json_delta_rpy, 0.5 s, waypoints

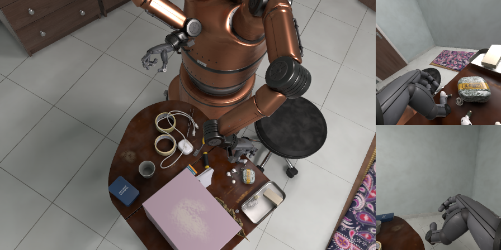R 419 30 183, 67 48 -57, 72 -60 35, 18, tips 13 18 90, 14 61 91, 5 36 62, -9 34 55. L 333 462 15, 9 43 -90, 98 -22 0, 15, tips 14 -20 91, 14 -59 92, 5 -37 62, -9 -34 55. Camera 804 609 1111, -33 -32 -89, -75 66 4

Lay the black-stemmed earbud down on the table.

{"right": {"position": {"x": -0.1, "y": 0.0, "z": 0.1}, "grip": 0.24, "thumb": {"thumb_x": -0.1, "thumb_y": -0.9, "thumb_z": -0.2}, "index": {"index_x": 0.0, "index_y": 0.7, "index_z": -0.4}, "middle": {"middle_x": 0.0, "middle_y": 0.1, "middle_z": -0.3}, "ring": {"ring_x": 0.0, "ring_y": 0.0, "ring_z": 0.1}}, "left": {"position": {"x": 0.6, "y": 1.0, "z": -14.7}, "thumb": {"thumb_x": 0.0, "thumb_y": 0.2, "thumb_z": 0.0}, "index": {"index_x": 0.0, "index_y": -0.1, "index_z": 0.0}, "middle": {"middle_x": 0.0, "middle_y": 0.0, "middle_z": 0.1}, "ring": {"ring_x": 0.0, "ring_y": 0.1, "ring_z": -0.4}}}
